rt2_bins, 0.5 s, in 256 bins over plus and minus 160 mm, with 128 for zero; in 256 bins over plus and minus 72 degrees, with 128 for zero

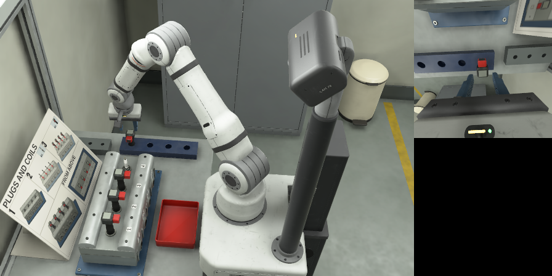R 477 -363 130, 1 -21 -98, 100 4 1, 44. Base. Camera 131 856 1341, 3 -70 -71, -100 -7 2

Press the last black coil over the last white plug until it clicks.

0 128 126 122 128 128 125 154 128 128 128
